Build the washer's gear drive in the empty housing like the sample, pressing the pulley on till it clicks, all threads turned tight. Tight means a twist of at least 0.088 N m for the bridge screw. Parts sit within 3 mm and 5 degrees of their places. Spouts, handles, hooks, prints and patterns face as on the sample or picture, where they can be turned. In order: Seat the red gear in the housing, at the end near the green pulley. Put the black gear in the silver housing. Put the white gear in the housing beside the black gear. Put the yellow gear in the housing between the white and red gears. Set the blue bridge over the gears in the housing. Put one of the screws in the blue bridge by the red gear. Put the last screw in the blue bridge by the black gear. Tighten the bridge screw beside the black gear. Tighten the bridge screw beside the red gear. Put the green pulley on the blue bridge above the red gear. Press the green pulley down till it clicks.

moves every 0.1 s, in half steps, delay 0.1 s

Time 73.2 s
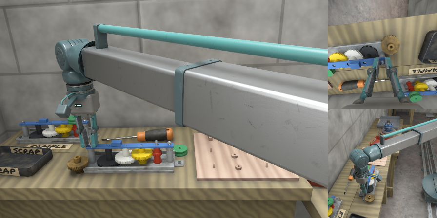C520 R444579412500600500400500502015e461524393

R500500500500352500500
R499500502500354500500
R499500502500354500500
R500500500500354500500
R500500500500354500500
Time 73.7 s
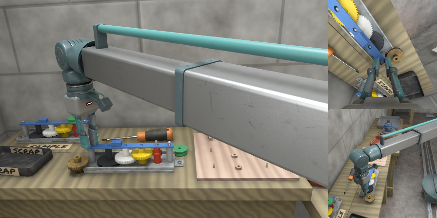C520 R444579412500600500448500415015e461524393

R500500500500354500500
R500500500500354500500
R500500500500352500500
R500500500500352500500
R500500500500354500500
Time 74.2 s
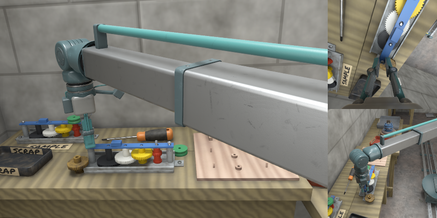C520 R444579412500600500548500412015e461524393

R500500500500354500500
R500500500500354500500
R500500500500354500500
R500500500500354500500
R500500500500360500500
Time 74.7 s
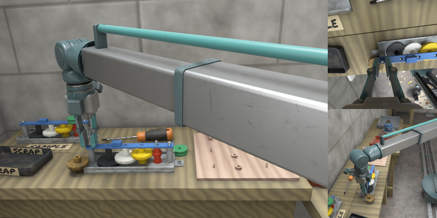C520 R444579412500600500600500497015e461524393

R500500500500400500500
R500500500500444500500
hold
hold
hold
